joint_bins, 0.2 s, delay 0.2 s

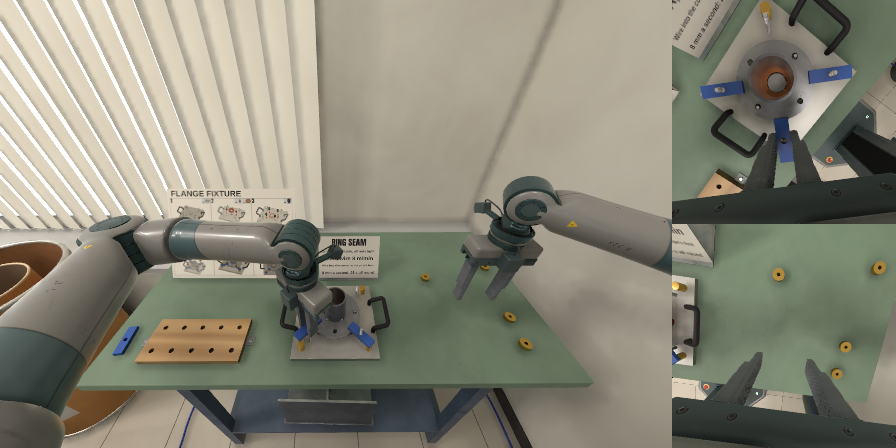R joints 84 64 -77 124 -88 98 -120, 488 -339 294, 0 0 -100, 0 -100 0, 70. L joints 82 27 -86 127 84 -95 56, 441 66 233, 0 0 -100, -70 -71 0, 22. Torso joints 707. Base. Head 0 35. Camera 143 -2 749, 81 0 -58, 0 -100 0

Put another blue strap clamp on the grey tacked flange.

128 128 128 128 128 128 128 139 127 128 127 128 126 128 128 0 128 128 128 128 128 128
